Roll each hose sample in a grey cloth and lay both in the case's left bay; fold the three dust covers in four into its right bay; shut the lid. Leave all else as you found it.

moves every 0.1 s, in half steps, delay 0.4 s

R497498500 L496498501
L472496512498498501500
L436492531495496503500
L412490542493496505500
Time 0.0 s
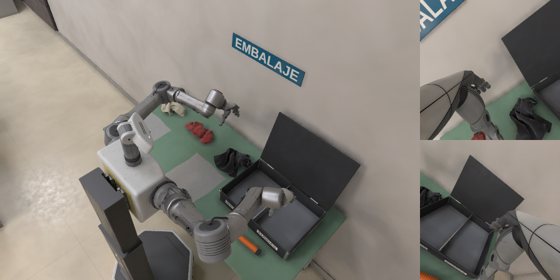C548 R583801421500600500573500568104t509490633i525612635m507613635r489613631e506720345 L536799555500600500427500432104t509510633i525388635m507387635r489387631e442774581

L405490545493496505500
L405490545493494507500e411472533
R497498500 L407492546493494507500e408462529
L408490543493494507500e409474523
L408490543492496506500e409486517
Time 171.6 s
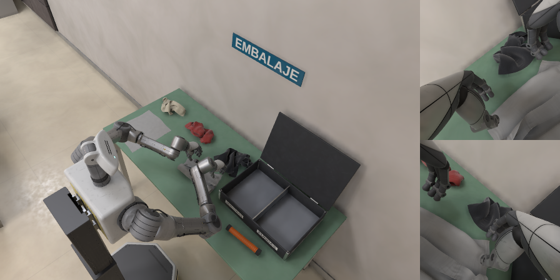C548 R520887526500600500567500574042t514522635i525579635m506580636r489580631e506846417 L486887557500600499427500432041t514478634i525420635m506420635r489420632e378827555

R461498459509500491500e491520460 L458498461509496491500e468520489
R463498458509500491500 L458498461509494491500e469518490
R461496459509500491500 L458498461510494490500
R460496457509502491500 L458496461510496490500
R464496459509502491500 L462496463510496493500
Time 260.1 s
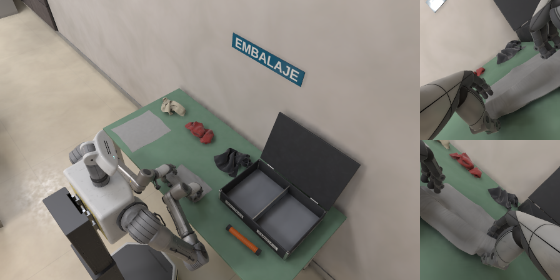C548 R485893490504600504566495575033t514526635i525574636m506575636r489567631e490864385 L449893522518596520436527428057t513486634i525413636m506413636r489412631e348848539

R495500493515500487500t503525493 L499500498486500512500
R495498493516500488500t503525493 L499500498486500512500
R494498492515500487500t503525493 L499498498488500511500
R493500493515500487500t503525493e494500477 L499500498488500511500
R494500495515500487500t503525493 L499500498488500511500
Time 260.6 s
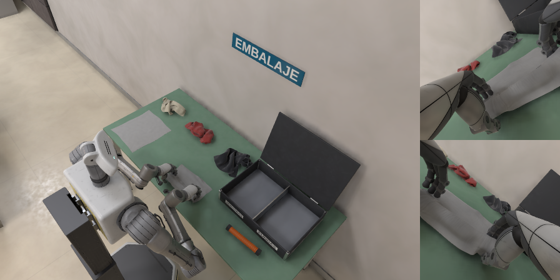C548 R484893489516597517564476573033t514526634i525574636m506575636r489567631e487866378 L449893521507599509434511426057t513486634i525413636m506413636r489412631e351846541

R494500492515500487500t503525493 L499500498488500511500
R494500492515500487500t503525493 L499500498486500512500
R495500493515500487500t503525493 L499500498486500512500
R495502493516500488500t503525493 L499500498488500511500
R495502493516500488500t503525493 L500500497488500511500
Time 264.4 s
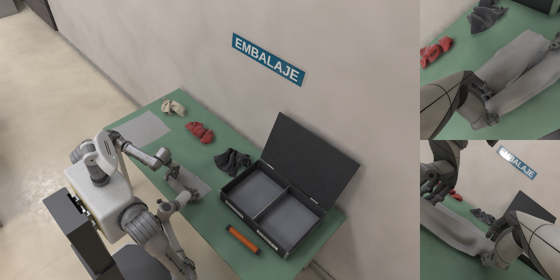C548 R483892487536586536561449561038t514524634i525578635m506577636r489578632e479869371 L449894522472592472435461435032t514476635i525428636m506427636r489435631e363838549

R504500502478500521500 Lt503473493
R504500502478500521500 Lt503473493
R502500503479500522500 Lt503473493
R502500503479500522500 Lt503473493
R504500502478500521500e519490541 Lt503473493
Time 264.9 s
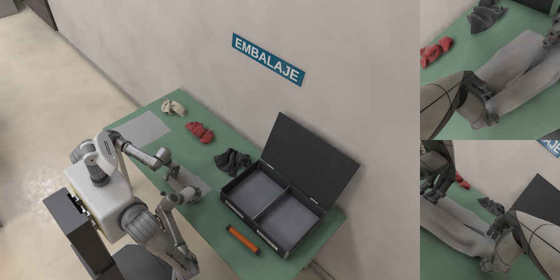C548 R483893487516597517569476568055t513515634i525587635m506586636r488587632e482868379 L449894522472592472435461435032t514476635i525428636m506428635r489435631e363838549

R505500504479500519500 Lt503473493
R505500504478500521500 Lt503473493
R504502502479500519500t500502500i500499500m500498500r500498500 Lt503473493
R501500502486500515500t501506500i500495500m500495500r500495500 Lt503473493
R500496500490500510500m500495500r500495500 Lt503473493
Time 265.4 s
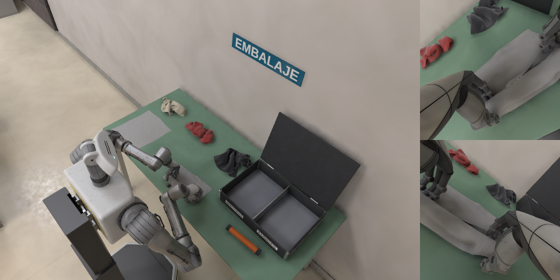C548 R483894488496600496571505571056t513515634i525587635m506586636r488587632e485867389 L449894522472592472435461435032t514476635i525428636m506427635r489435631e363838549

R500496497493500507500i500495500m500495500r500495500 Lt503473493
R500498500495500506500i500499500m500499500r500495500 Lt503473493
R500498500493500507500t500508499i500496500m500497499r500494500 Lt503473493
R502498499491500509500t500501500i500498500m500497500r500498500 Lt503473493
R502500499491500509500t501503500i500495500m500494500r500496500 Lt503473493
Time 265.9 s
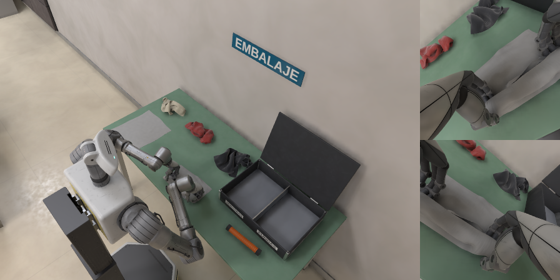C548 R484894488481597482568526568046t514520634i525582635m506582636r489583632e486866396 L449894522472592472435461435032t514476635i525428636m506427635r489435631e363838549

R503500500491500509500t501504500i500493500m500491500r500494500 Lt503473493
R502498499495500506500t501508500i500490500m500489500 Lt503473493
Rt502510500i500495500m500494500r500494500 Lt503473493
R499498498t500500499i500495500m500498499r500495500 Lt503473493
Rt501507499m500495498r500494500 Lt503473493
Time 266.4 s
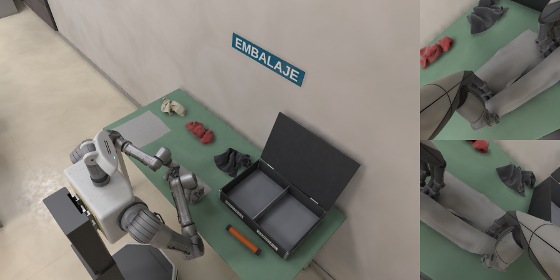C548 R484894488474593475566536566038t514524634i525578635m506577636r489577632e486865400 L449894522472592472435461435032t514476635i525428636m507427635r489435631e362838549

Rt501515497i499490498m500492498r500494500 Lt503473493
Rt502524494i498487496m500490497 Lt503473493
Rt503526493i498486496r500497499 Lt503473493
Rt503526493 Lt503473493
Rt503526493 Lt503473493
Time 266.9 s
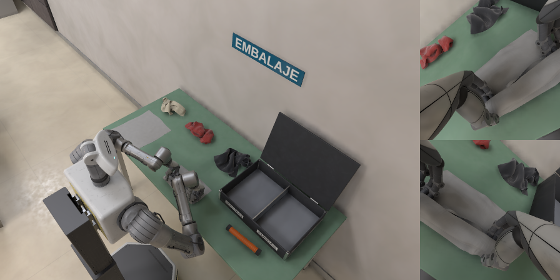C548 R484894488472592473565539565034t514523634i525572636m507573636r488568632e487865401 L449894522472592472435461435032t514476635i525428636m507427635r489436631e362838549

R499496498t503526493 L500494497t503473493
R500484500498500501500t503526493 L502484499498500501500t503473493
R500474500497500502500t501504500i500498500m500497499r500502500 L503474500497500502500t503473493
R501472502495500503500t501512498i499493498m499495498r500499500 L504468502497500502500t503473493
R501472502495500503500t502520495i499489497m499492497r500499500 L506468501497500502500t503473493
R504470502495500503500t503527493i498485496m499490497 L506468501495500503500t503473493
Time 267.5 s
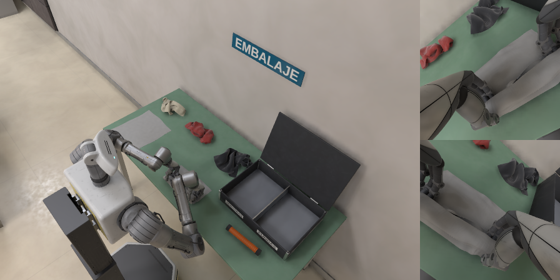C548 R484893488472592473565539565033t514524635i525572636m507573637r488565631e487864401 L449894522472592472435460435032t514476635i525428636m507427635r489436631e363837550

R505470504493500505500t503527493e520484525 L507468503493500505500t503473493e516478516
R503470505493500505500t503527493e533476523 L505470504493500505500t503473493
R505470504495500506500t503527493m500490496e540470518 L505468504495500506500t503473493
R505468504495500506500t503527493i499485495e542466517 L506468501495500506500t503473493
R505472504496500505500t503527493e536470516 L506472501495500503500t503473493
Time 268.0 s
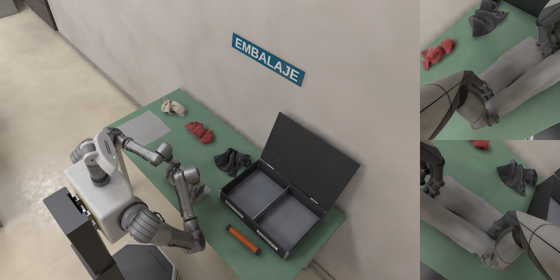C548 R484886489469590469564544563033t514523635i525572636m506573637r488565631e489862407 L451886523469590469436456437032t514476635i525428636m507427635r489436631e366833553

R503484500t503527493e521482509 L503484500497500502500t503473493
Rt503527493 Lt503473493
Rt503527493 Lt503473493
Rt503527493 Lt503473493
Rt503527493 L500498497t503473493
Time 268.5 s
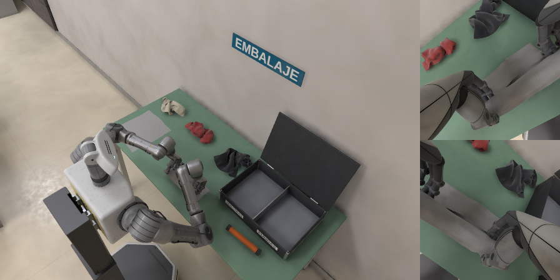C548 R486878490465587465561550561033t514523635i525571636m507573636r488564631e498855411 L452878524465587465439450439032t514476635i525428636m506427635r489436631e369829555

Rt503527493 Lt503473493
Rt503527493 Lt503473493
R498500497t503527493 L499500496t503473493
R494510495497500502500t503527493e506496498 L495510493497500502500t503473493
R491518491495500506500t503527493e510494497 L493518490495500506500t503473493
R493520490495500506500t503527493e511494495 L493520490493502507500t503473493
R491522491495500506500t503527493e513492494 L492522489493502507500t503473493
R489522488493500507500t503527493e518488495 L489522488493500507500t503473493
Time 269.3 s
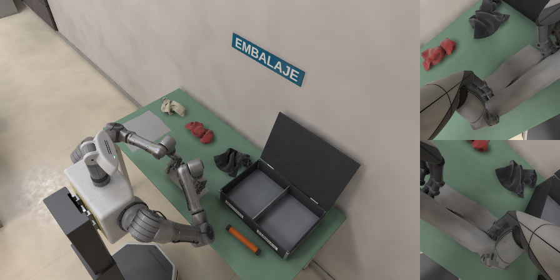C548 R486879490464586464561550561033t514523635i525571636m507573636r488564631e499855410 L452879524465586464439450439032t514476635i525428636m506427635r489436631e369829555

R488522486493500507500t503527493e523484494 L487524485493500507500t503473493
R488524486493500507500t503527493e524482493 L487524485491500509500t503473493
R488522486494500509500t503527493e524482495 L488522486490500507500t503473493
R489518488494500509500t503527493e519486499 L491520487492500506500t503473493
R490516490493500507500t503527493e511488502 L492516489493500507500t503473493
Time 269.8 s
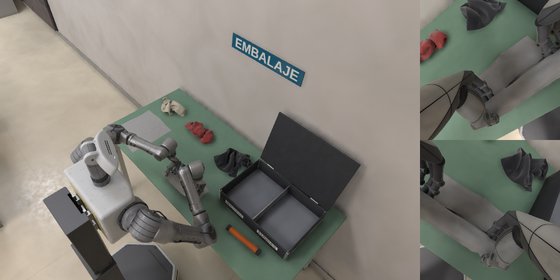C548 R483885487459581459558558557033t514523635i525571636m507573636r488564631e503852408 L449885521458581459442442443032t514476635i525428636m506427635r489436631e369832553

R491516491493500507500t503527493e508490504 L490514490491500509500t503473493
R493514493493500507500t503527493e508492504 L491514491493500507500t503473493
R495506496496500505500t503527493e505494504 Lt503473493
Rt503527493 L500500497498500501500t503473493
Rt503527493 L500498497t503473493
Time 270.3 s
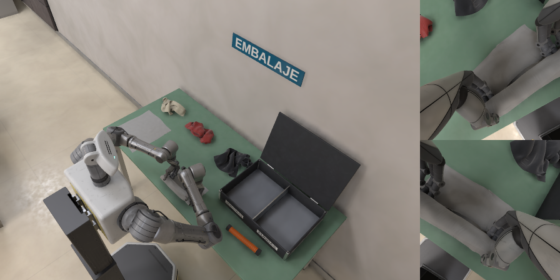C548 R480891484453575453553567552033t514523635i525571636m507573636r488564631e507849407 L446891518453575453447433447032t514475635i525428636m506427635r489436631e370834552

Rt503527493 Lt503473493
R499498498t503527493 Lt503473493
Rt503527493 Lt503474493i499514496m500508498r500499500
Rt503527493 L499496498500500497500t501484496i499506498m500502499r500493501
Rt503527493 L499494498502500496500t500498499i500496499m500495500r500488500
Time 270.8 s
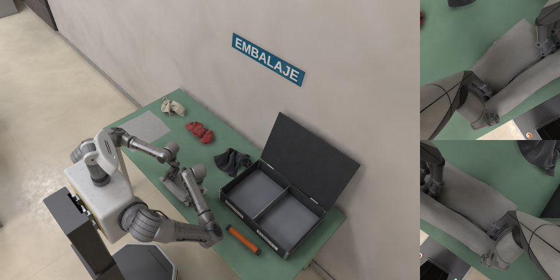C548 R479892483451572451551570551033t514523635i525571636m507573636r488564631e508848408 L445892517450572451449430449032t514475635i525428636m506427635r489436631e370834552

Rt503527493i498486496 L499494498504500495500t499505499i500491499m500492500r500488500
Rt503527493 L498496497507500493500t500498500i500500499m500501500r500495500
Rt503527493 L497496495512500486500t500502500i500499500m500499500r500496500
Rt503527493 L495496496519500482500t500503500i500497500m500497500r500494500
Rt503527493 L494496495522500479500t499508500i500492501m500491500r500491500
Rt503527493 L495498493523500477500t499508500i500492500r500492500
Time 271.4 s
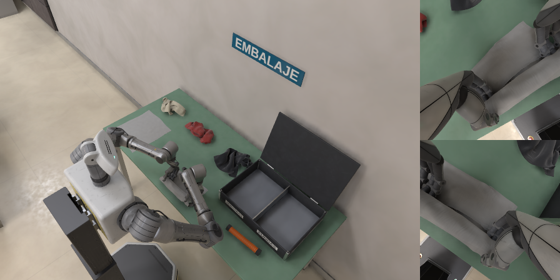C548 R479892483451572451551570551033t514523635i525571636m507573636r488564631e508848408 L445892517454576454446434447039t514477634i525421635m507421635r489424631e368834552

Rt503527493 L495500493523500477500
Rt503527493 L494502495521500478500
Rt503527493 L495500493521500478500
Rt503527493 L495500493521500478500
Rt503527493 L494502492521500478500
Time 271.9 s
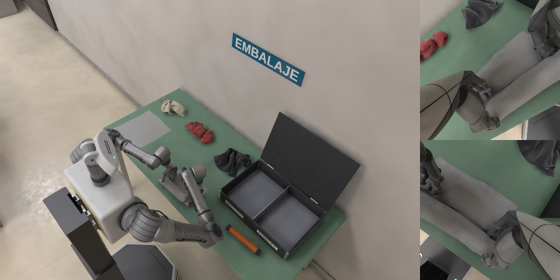C548 R479892483451572451551570551033t514523635i525571636m507573636r488564631e508848408 L445892517470591470435458436052t513483634i525415635m507415636r489414631e360837550

Rt503527493 L494502492523500477500
Rt503527493 L495502493524498478500e477516485
Rt503527493 L494504495522498479500
Rt503527493 L495504493521500478500
Rt503527493 L495504493521500478500t500499500
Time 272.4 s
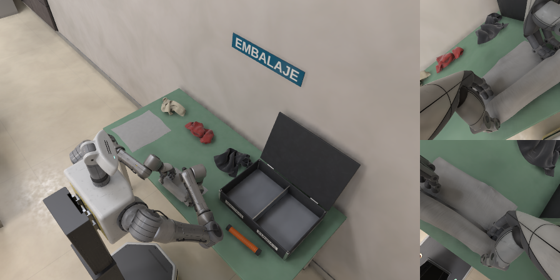C548 R479892483451572451551569551033t514523635i525571636m507573636r488564631e508848408 L445892517491599490429487430054t513485634i525414635m507414636r489414631e352843545

Rt503527493 L494504495523500477500
Rt503527493 L497504495519500482500
Rt503527493 L498504497510500490500
Rt503527493
Rt503527493
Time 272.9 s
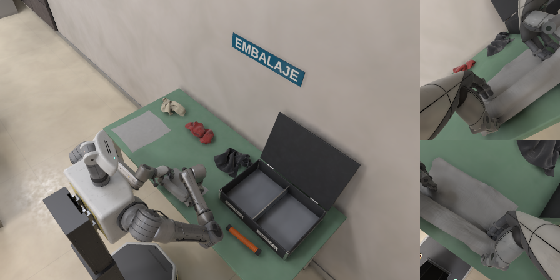C548 R479892483451572451551569551033t514523635i525571636m507573636r488564631e508848408 L444893516512599511430517430054t513484634i525414635m507414636r489414631e345848539

Rt503527493
Rt503527493 L498498497502500499500t501497500i500503500m500503500r500503500
Rt503527493 L497498495507500495500t501495500i500505500m500505500r500505500
Rt503527493 L495500493510498493500t501495500m500505500r500505500
Rt503527493 L494500492509498491500t500499500i500500501m500501500r500504500e497508492
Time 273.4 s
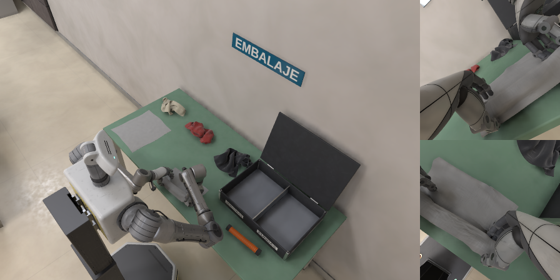C548 R479892483451572451551569551033t514523635i525571636m507573636r488564631e508848408 L444894516516597516431523431054t513484634i525414635m507414636r489414631e343849537

Rt503527493 L493500493509498491500t500494499i500503500m500502499r500506500e495506493
Rt503527493 L495502496510498490500t500498500i500502500m500503500r500502500e494506492
Rt503527493 L498502497510500490500t501495500i500506500m500507500r500504500
Rt503527493 L499500496510500490500t501494500i500508500m500509500r500505500
Rt503527493 L498500497509500491500t502490500i500510500m500510500
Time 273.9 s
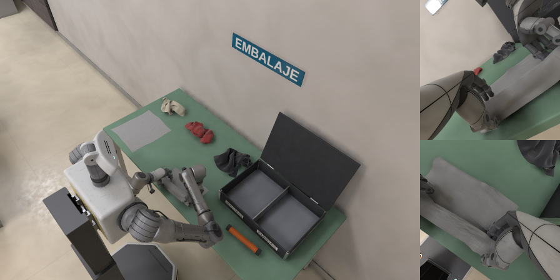C548 R479892483451572451551569551033t514523635i525571636m507573636r488564631e508848408 L443894515522595523434532432046t513480634i525418636m507419635r489420631e342851535

Rt503527493 Lt502489500i500506500m500505500r500505500
Rt503527493 Lt500499500i500507500m500507500r500505500
Rt503527493 Lt501491498i499507498m500506498r500507500
Rt503527493 Lt502482496i499513497m500509497r500508500
Rt503527493 Lt503472493i498516495m499510496
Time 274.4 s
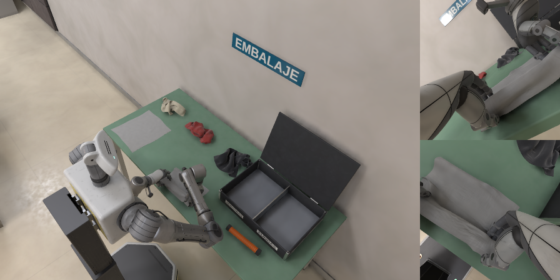C548 R479892483451572451551569551033t514524635i525572636m507573636r488564631e508848408 L443894515529591530437542435034t514476635i525426636m507426637r489427631e340852533

Rt503527493 Lt503473493
Rt503527493 Lt503473493
Rt503527493 Lt503473493
Rt503527493 Lt503473493
R499498498502500499500t502525494i499488496m500492497r500501500 Lt503473493
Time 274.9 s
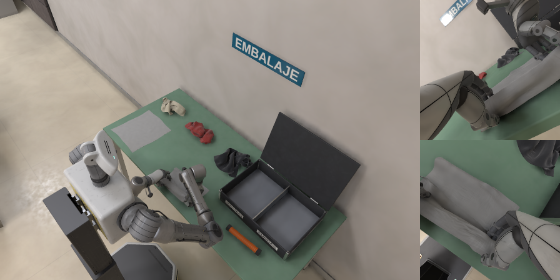C548 R479892483451572451551569551033t514524635i525571636m507573636r488564631e508848408 L443894515529591530437542435033t514477635i525428636m506427637r489436631e340852533

R498496497505498497500t501513497i499497498m500499498r500508501e511492495 Lt503473493
R498496497507498495500t500500499i500507499m500507499r500515500e517484493 Lt503473493
R498496497507498493500t499495499i500510499m500509499r500513500e517484493 Lt503473493
R499498496507498493500t499492500i500510500m500508500r500512499 L502498499497500502500t503473493
R498498497508498494500t499494500i500506500 L503496500491500509500t503473493
R498496497508498494500t500499500i500501500m499500500r500503500 L504496502489500513500t503473493
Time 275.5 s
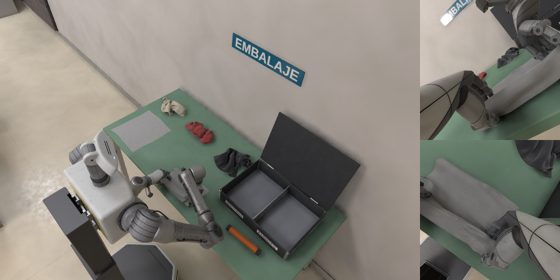C548 R479892483453575453553566553034t514525634i525575635m507576635r488571632e510847407 L443894515529591530437542435033t514477635i525428636m506428636r489437631e340852533

R498498497509500491500t500498500i500502500m500502500r500504500 L504496502488500514500t503473493
R498498497510500490500t499496500i500503500m500504500r500505500 L503496500486500512500t503473493e517490517
R498496497512500489500m500504500 L503496500485500513500t503473493
R498496497514500488500 L504496502486500515500t503473493
R498498497512500486500 L504496502486500515500t503473493
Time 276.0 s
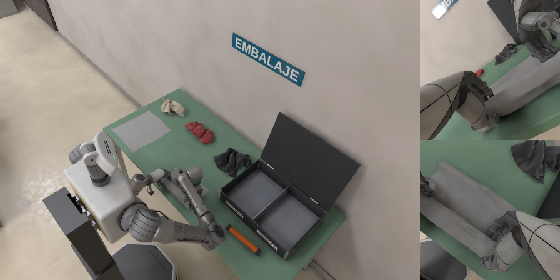C548 R479892483460581458556558559048t513519634i525583635m506583635r488583631e511846404 L444894516521595522434531432032t514477635i525429636m506428636r489437631e342851535

R498500497512500486500 L502494503486500515500t503473493
R497500495512500489500e502500486 L502494503486500515500t503473493
R498500497514500488500 L504496502486500515500t503473493
R499500496514500488500 L504496502486500515500t503473493
R498498497514500488500 L504496502485500513500t503473493
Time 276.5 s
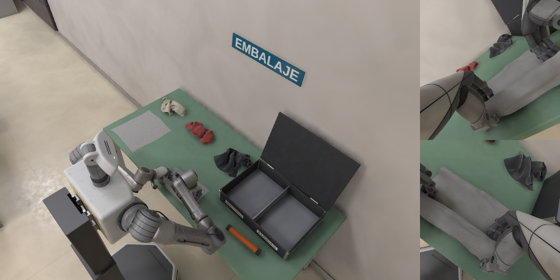C548 R479892483470590468562544565055t513515634i525586635m506587635r488588631e510848400 L444893516508599509431512429032t514477635i525429636m506428636r489437631e346848539

R498500497514500488500 L502496503485500513500t503473493e521482519
R498500497512500489500 L502496503486500515500t503473493
R498500497511500487500 L504496502486500515500t503473493
R498500497512500486500 L504496502486500515500t503473493
R498500497514500488500 L502496503488500514500t503473493
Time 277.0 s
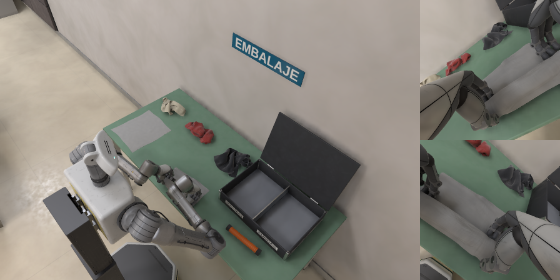C548 R479892483480596480566528569055t513515634i525586635m506587635r488588631e510849396 L445893517495600494431492428032t514476635i525429636m506428636r489437631e351845543

R497502495514500488500 L504498502488500514500t503473493
R497502495514500488500 L504498502485500513500t503473493
R498500497514500488500 L504498502485500513500t503473493m500511497r500501500
R498500497514500488500 L502498503486500515500t503473493
R498502497512500486500e497502490 L502496503486500515500t503473493
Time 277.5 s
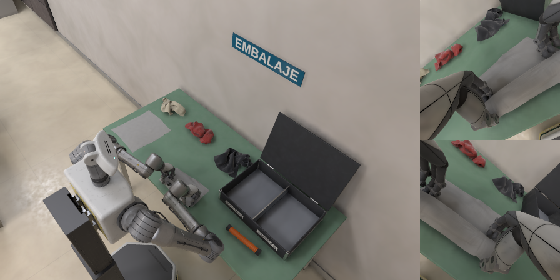C548 R479893483492599492569511572055t513515634i525586635m506587635r488588631e508851392 L445893517481596481433473431031t514476635i525430636m506428636r489437631e356842546

R498502497512500486500 L502498503486500515500t503473493i498515496m500511496
R496502498514500488500 L504498502486500515500t503473493
R498502497514500488500 L504500502485500513500t502479495i499512497m500509497
R498502497514500488500 L504500502486500512500t502485497i499509498m500508498
R498502497514500488500 L504500502486500515500t502485497
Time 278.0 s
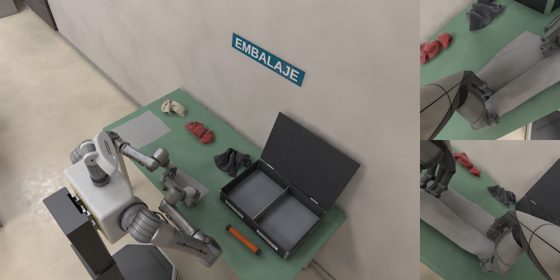C548 R479893483504600504569494572055t513515634i525586635m506587635r488588631e506853388 L446893518468589467438455436031t514476635i525430636m506428637r489437631e361839549

R498500497510500490500 L501498502488500511500t502485497
L500498500t502483497i499510497m500508497r500501500
Lt502484497i499509497
Lt502484497
Lt502484497
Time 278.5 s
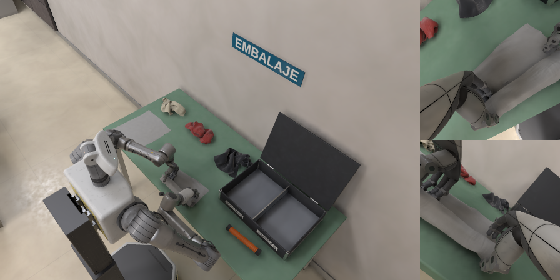C548 R480894484515598516568478570055t513515634i525586635m506587635r488588631e504855384 L446893518458579456445439443031t514476635i525430636m507428637r489437631e367837550

Lt502484497
Lt502484497
Lt502484497
L497500500t502484497
Lt502484497
Lt502484497
Lt502484497
Rt500503500i500499500m500498500r500498500 Lt502484497
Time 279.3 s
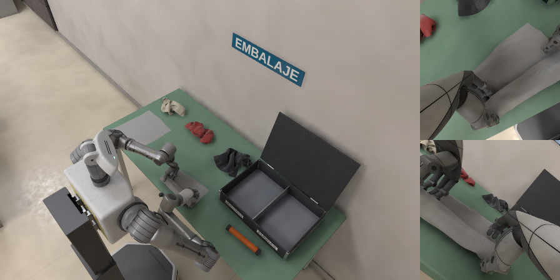C548 R479894484515597516567478570056t513515634i525586635m506587635r488588631e504855384 L446893518458579456445439443031t514477635i525430636m507428637r489438631e366837550

R498500497504502495500t501506500i500495500m500495500r500495500 Lt502484497
R496500498509502491500 Lt502484497
R495500496510502490500t501505500i500495500m500495500r500495500e496504498 Lt502483497i499509498
R496500498510502490500i500499500m500499500r500494500 Lt502480496i499510497m500508497e506492505
R498500497510500490500t501510499i500496500m500498500 L502498499500502500500t502478495i499512497m500509497
R498500497510500490500t500501500i500498500m500498500r500499500 Lt503476494i498513496
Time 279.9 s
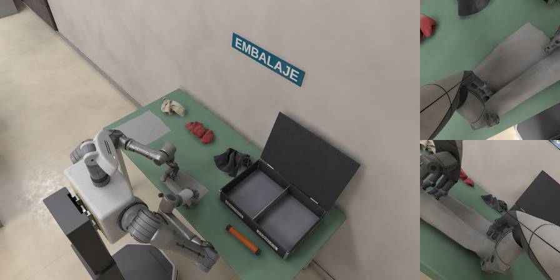C548 R479894483519596519567473569048t513519634i525582635m506583635r488584631e503856384 L446893518458579456445439443031t514477635i525430636m507428637r489438631e366837550

R498500497510500490500t501503500i500495500m500494500r500498500 Lt503474493i498514496m499510496
R495500496509500491500t501504500i500493500m500491500r500495500 L498498497t503472492i498515495m499511496
Rt501509500i500490500m500489500r500491500 Lt503472492
R499500498500500497500t502510500i500496500m500495500r500494500 Lt503472492
Rt500500499i500494500m500498499r500496500 Lt503472492
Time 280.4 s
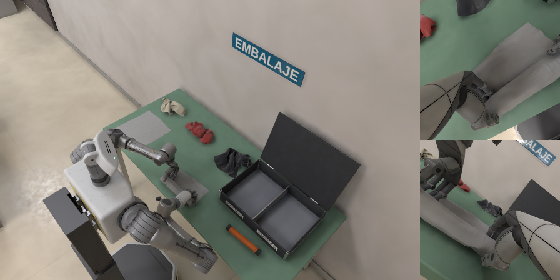C548 R479894483528592528565461565039t514523634i525578635m506579635r488579631e501857382 L446893518457579456445439443031t514476635i525430636m507428637r489438631e367836551

Rt501509498i499494499m500495498r500495500 Lt503472492
Rt502517496i499489498m500492498r500495500 Lt503472492
Rt500501500i499497499m500495499r500499500 Lt503472492
Rt501506499i499494499m500497499r500499500 Lt503472492
Rt501515497i499489497m500495498r500499500 Lt503472492
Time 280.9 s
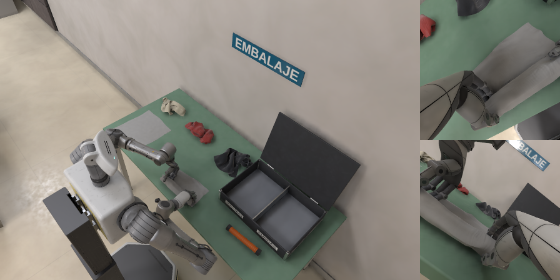C548 R479894483530591530564458565034t514524634i525574636m506574636r488570631e500857382 L446893518458579456445439443031t514476635i525430636m507428637r489438631e367836550

Rt502523494i499485496m500493497 Lt503472492
Rt502525494i498484495m500492497 Lt503473493i498514496m500510496r500499500
Rt502524494 L499496498t502482496i499506498m500504498r500493500
Rt502524494 L499496498502500499500t500497498i499494499m500494498r500486500
Rt502524494 L497496500t499505499i500488500m500490499r500482500
R502500499500500503500t502524494 L496496498502502499500i499488500m500490499r500485500
R503498500493500507500t502524494 L499494498t499508500i500491500
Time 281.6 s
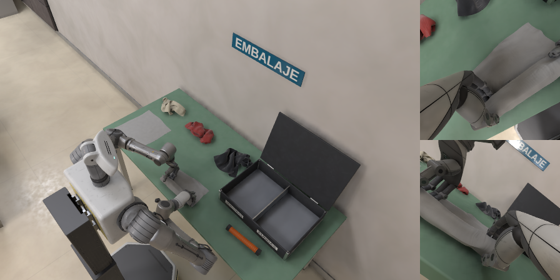C548 R479894483530591530564458565033t514524634i525573636m507574636r488566631e500857382 L446893518458579456445439443031t514476635i525430636m507428637r489438631e367836550

R504498502489500513500t502524494i499485496 L499494498503500498500t500500501i500500499m500501500r500499500
R504496502488500514500t502524494 L499496498505500497500t500501500i500500499m500499500r500498500
R504496502486500515500t502525494e516488516 L498498497507500495500t499504500i500497500m500496500r500495500
R502496503486498515500t502525494 L498496497510500490500
R503496505486498515500t502525494 L498496497512500486500
